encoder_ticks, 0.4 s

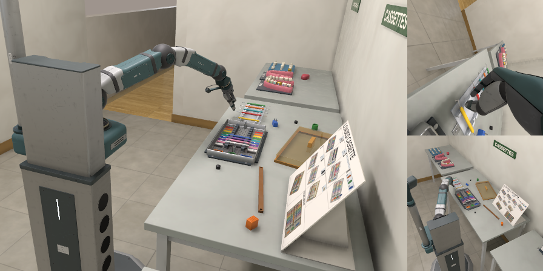R joints 29 64 50 25 -45, 749 -389 71, -2 -47 -88, 99 10 -7, 4, tips 15 33 124, 16 61 125, 7 44 74. Torso joints 616. Base. Camera -933 -681 656, 88 23 -41, 28 -96 7
2373,2772,2613,2332,1541,4,15,33,124,16,61,125,7,44,74,616,0,0,2048

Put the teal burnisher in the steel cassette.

2373,2771,2615,2331,1541,4,15,34,124,16,61,125,6,43,73,616,110,-3,2008
